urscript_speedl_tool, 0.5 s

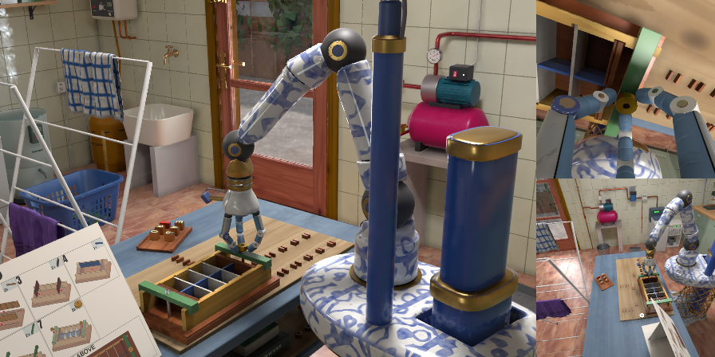R -79 674 1444, 0 100 -1, 76 1 65, 27, tips 0 -21 146, 19 11 146, -19 10 146. Base. Camera 785, -1 33 94, 100 2 0

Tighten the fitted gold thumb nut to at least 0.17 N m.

speedl(in_tool([-0.001, 0.002, -0.002, 0.00, -0.02, -0.16]), a=5)
rq_move(199)
set_thumb([0.000, -0.005, 0.000])
set_index([0.000, 0.000, 0.000])
set_middle([-0.002, 0.001, 0.000])
set_base([0.000, 0.000, 0.000])
